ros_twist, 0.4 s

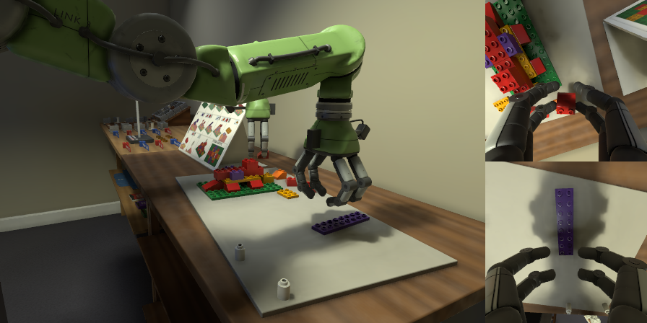R 525 -144 815, 0 0 -100, 18 -98 0, 37, tips 18 -29 134, 18 24 130, -18 24 130, -18 -24 130. L 559 229 838, 1 0 -100, 39 92 0, 20, tips 18 18 147, 18 -18 147, -18 -22 147, -18 23 147. Base. Camera 174 -596 1018, 37 90 -23, 93 -38 0

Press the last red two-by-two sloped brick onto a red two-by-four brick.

right_twist: {linear: {x: -0.001, y: 0.000, z: 0.000}, angular: {x: 0.00, y: 0.00, z: 0.00}}
right_gripper: {position: 0.038}
right_thumb: {thumb_x: 0.000, thumb_y: 0.011, thumb_z: -0.012}
right_index: {index_x: 0.000, index_y: 0.007, index_z: 0.002}
right_middle: {middle_x: 0.000, middle_y: 0.006, middle_z: 0.002}
right_ring: {ring_x: 0.000, ring_y: -0.007, ring_z: 0.002}
left_twist: {linear: {x: -0.214, y: -0.113, z: 0.054}, angular: {x: 0.01, y: 0.01, z: 0.58}}
left_gripper: {position: 0.005}
left_thumb: {thumb_x: 0.000, thumb_y: -0.013, thumb_z: 0.000}
left_index: {index_x: 0.000, index_y: 0.012, index_z: 0.000}
left_middle: {middle_x: 0.000, middle_y: 0.000, middle_z: 0.000}
left_ring: {ring_x: 0.000, ring_y: 0.000, ring_z: 0.000}
cmd_vel: {linear: {x: 0.000, y: 0.000}, angular: {z: 0.000}}
